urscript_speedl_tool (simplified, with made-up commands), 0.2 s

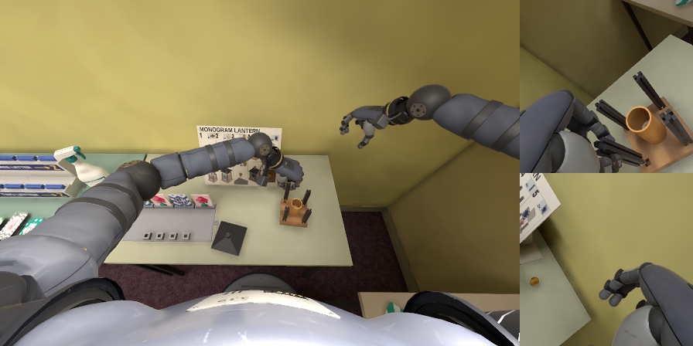R 299 465 444, 0 100 0, -47 0 88, 55, tips 15 12 124, 24 82 126, 7 82 125, -10 40 66, -21 39 59. L 103 615 343, 1 100 -1, -99 1 11, 3, tips 15 -32 125, 16 -56 125, 7 -45 63, -10 -43 56, -22 -42 51. Base. Camera 756, 0 84 55, 100 0 0

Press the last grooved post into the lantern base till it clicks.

right: speedl(in_tool([0.000, 0.000, 0.000, 0.00, 0.00, 0.00]), a=5)
right: rq_move(109)
right: set_thumb([0.000, 0.000, 0.000])
right: set_index([0.000, 0.000, 0.000])
right: set_middle([0.000, 0.000, 0.000])
right: set_ring([0.000, 0.000, 0.000])
right: set_little([0.000, 0.000, 0.000])
left: speedl(in_tool([0.000, -0.001, 0.027, 0.00, 0.00, 0.00]), a=5)
left: rq_move(255)
left: set_thumb([0.000, 0.000, 0.000])
left: set_index([0.000, 0.000, 0.000])
left: set_middle([0.000, 0.000, 0.000])
left: set_ring([0.000, 0.000, 0.000])
left: set_little([0.000, 0.000, 0.000])
set_base([0.000, 0.000, 0.00])
